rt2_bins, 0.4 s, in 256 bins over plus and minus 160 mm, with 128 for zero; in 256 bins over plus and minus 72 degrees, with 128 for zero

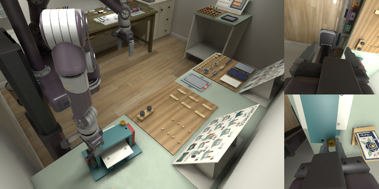R -64 -394 1006, -1 -1 -100, 6 -100 1, 25. L 410 -42 1148, 0 0 -100, 0 -100 0, 94. Base. Camera -198 -769 1679, 53 49 -69, 71 -70 5

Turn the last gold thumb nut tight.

0 129 128 128 129 127 48 254 128 128 128 128 128 128 0 128 128 128
